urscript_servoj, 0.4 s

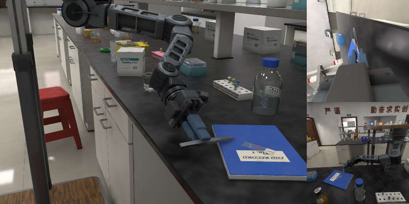R joints 29 82 104 95 -17 -42 -4, 477 -725 42, 9 -88 -47, -30 42 -86, 11. Torso joints 221. Camera 142 -1304 375, 32 88 -34, 94 -34 0
servoj([0.5140, 1.4360, 1.8218, 1.6657, -0.3026, -0.7398, -0.0632])
rq_move(224)
set_torso([0.221])

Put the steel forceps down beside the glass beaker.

servoj([0.4874, 1.4728, 1.8129, 1.7225, -0.3632, -0.7867, -0.0613])
rq_move(235)
